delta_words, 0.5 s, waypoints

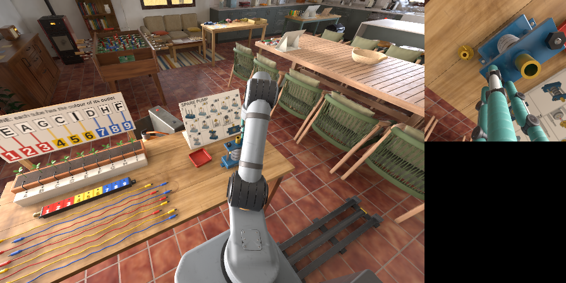R 190 633 677, 0 100 0, -86 0 -52, 33. Camera 807, 0 70 71, 100 0 0

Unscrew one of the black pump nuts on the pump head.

R near 1 cw 19 close 11
